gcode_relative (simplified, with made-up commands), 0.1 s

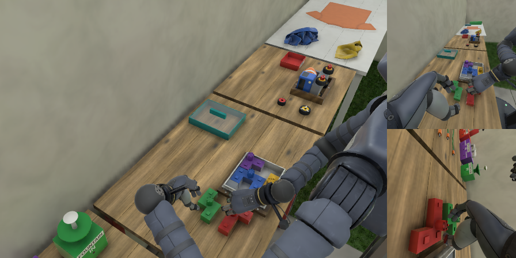R 358 128 74, 46 -26 -85, 50 87 0, 38, tips 15 21 124, 24 74 125, 6 74 125, -10 41 66, -21 40 59. L 401 301 264, -39 -37 -84, -69 73 0, 34, tips 15 -22 124, 24 -71 125, 6 -71 125, -10 -41 65, -21 -39 60. Base. Camera 50 727 1054, 48 -56 -67, -75 -67 2

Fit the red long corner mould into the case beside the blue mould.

T1 G91 G1 X0.2 Y-0.4 Z-5.4 A0.0 B0.0 C0.0 S31.4
T1 M100 (thumb) 0.0 1.3 0.0
T1 M100 (index) 0.0 -1.4 0.0
T1 M100 (middle) 0.0 -1.4 0.0
T2 G91 G1 X0.0 Y0.0 Z0.0 A0.0 B0.0 C0.0 S34.1
